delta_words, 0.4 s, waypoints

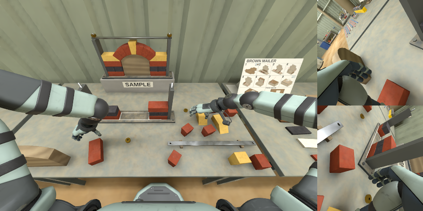R 236 506 371, 6 98 19, -96 0 28, 74, tips 13 -4 105, 18 82 105, 3 83 106, -11 84 102. L -334 479 238, 0 100 0, 100 0 3, 75, tips 13 5 105, 18 -82 105, 3 -83 105, -11 -83 102. Base. Head 0 48. Camera 605, 0 74 67, 100 0 0

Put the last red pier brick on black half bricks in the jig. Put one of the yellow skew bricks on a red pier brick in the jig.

R right 57 down 22 away 59 tipaway 2 ccw 17 tipright 1 open 1i500500500m500500500r500500500 L left 3 down 48 near 37 ccw 20 open 1t500501500i500500500m500500500r500500500 B500500500
